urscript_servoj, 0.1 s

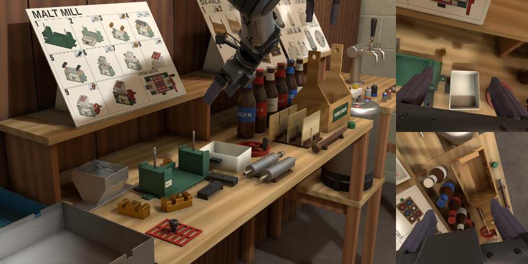R joints -36 117 18 117 -60 10 -124, 396 -419 1174, 3 2 -100, -98 22 -2, 94. L joints 25 64 -75 127 1 -61 -96, 399 229 1018, 62 -2 -78, 0 -100 3, 94. Torso joints 708. Base. Camera -347 1329 1332, 57 -76 -30, -80 -60 0
servoj([-0.6279, 2.0406, 0.3226, 2.0484, -1.0543, 0.1706, -2.1719]) # right
rq_move(0) # right
servoj([0.4321, 1.1150, -1.3150, 2.2154, 0.0185, -1.0645, -1.6778]) # left
rq_move(0) # left
set_torso([0.708])
set_base([0.000, 0.000, 0.0000])

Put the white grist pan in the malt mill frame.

servoj([-0.6304, 2.0418, 0.3229, 2.0479, -1.0529, 0.1693, -2.1715]) # right
servoj([0.4058, 1.1298, -1.3063, 2.2149, 0.0424, -1.0906, -1.6896]) # left
set_base([0.000, 0.000, 0.0003])
